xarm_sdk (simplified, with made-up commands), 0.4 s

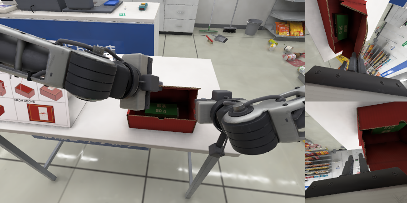R 441 -124 955, 84 0 -55, -6 99 -8, 17. L 432 28 1009, 68 -42 -60, 66 0 75, 2. Base. Head 6 45. Camera 121 8 1261, 70 7 -71, 10 -99 0
right.set_servo_cartesian([440.7, -123.5, 954.9, -171.4, 56.4, -169.4])
right.set_gripper_position(133)
left.set_servo_cartesian([431.5, 28.1, 1009.1, 128.6, 16.2, 70.8])
left.set_gripper_position(17)
base.move(0.0, 0.0, 0.0)
head.move(6.0, 45.1)

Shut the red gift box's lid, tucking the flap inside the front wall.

right.set_servo_cartesian([484.6, -150.8, 975.2, -159.9, 33.7, -144.1])
right.set_gripper_position(82)
left.set_servo_cartesian([427.3, 27.8, 998.5, 118.3, 12.3, 68.2])
left.set_gripper_position(1)
head.move(5.9, 45.1)
